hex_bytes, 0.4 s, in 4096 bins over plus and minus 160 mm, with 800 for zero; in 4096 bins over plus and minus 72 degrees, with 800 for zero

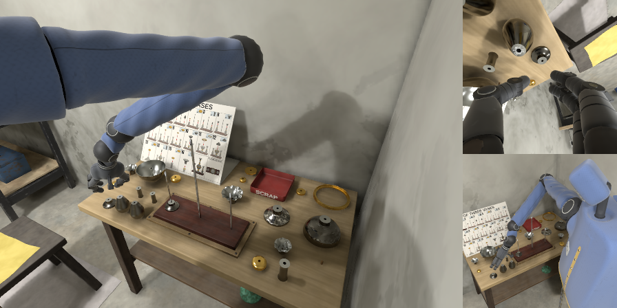R -506 662 812, -36 85 38, -89 -20 -40, 37, tips 0 -30 177, 15 29 178, -15 29 178. Base. Camera 1493, -1 54 84, 100 2 0

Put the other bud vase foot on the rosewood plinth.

84A84D9ED7E28117C9C198008008008008008008008008008008007FE
